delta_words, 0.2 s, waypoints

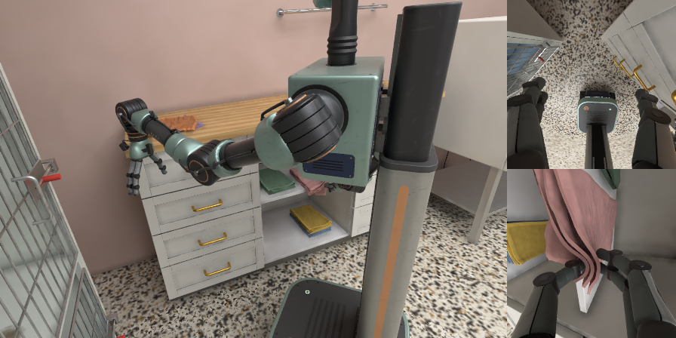R 325 744 1329, -34 37 86, -14 -93 35, 10, tips 0 -13 145, 12 15 146, -12 12 147. L -379 441 863, 0 100 0, 40 0 92, 126, tips 0 75 145, 12 -74 147, -12 -74 147. Camera 1249, -3 44 90, 100 7 0

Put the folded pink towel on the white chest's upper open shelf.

R right 0 close 10t500506500i500494500m500493500 L tipaway 0
